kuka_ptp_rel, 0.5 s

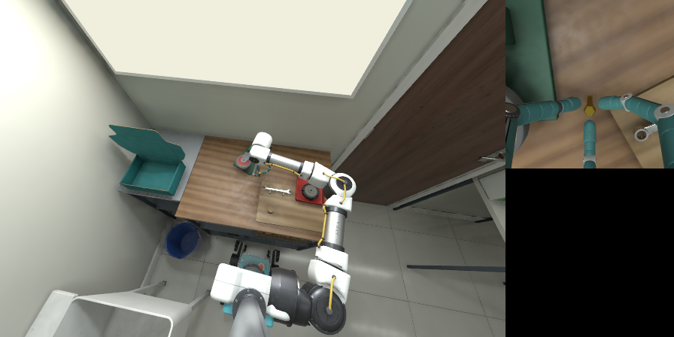R joints 96 13 -91 93 91 -89 -134, 583 80 59, 0 0 -100, -82 -57 0, 24, tips 0 -19 200, 16 9 200, -16 9 199. Torso joints 301. Camera 108 11 969, 47 11 -87, 23 -97 0

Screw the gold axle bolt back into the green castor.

PTP_REL {A1 -0.04, A2 0.01, A3 0.01, A4 0.06, A5 -0.05, A6 0.00, A7 0.05}
GRIP(13.0)
SET_thumb({thumb_x 0.0, thumb_y 6.5, thumb_z 0.0})
SET_index({index_x -5.3, index_y -3.1, index_z 0.0})
SET_middle({middle_x 4.3, middle_y -3.0, middle_z -0.3})
